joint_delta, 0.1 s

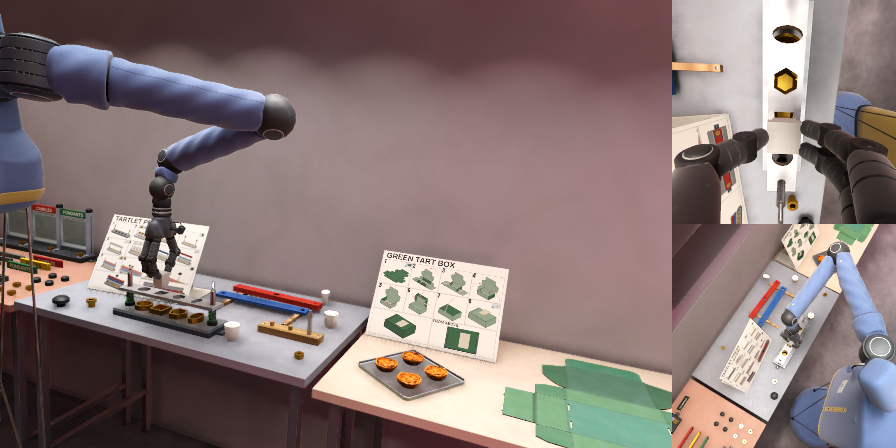R joints 82 61 -113 132 -70 -23 -11, 466 -324 966, 0 -1 -100, -98 18 0, 37, tips 0 -30 176, 15 29 178, -15 29 178. Torso joints 925. Base. Camera -900 -1171 1419, 96 20 -17, 22 -97 7

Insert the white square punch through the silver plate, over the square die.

R494500500496505496495485t500514496i500488497m500489497 B500500500
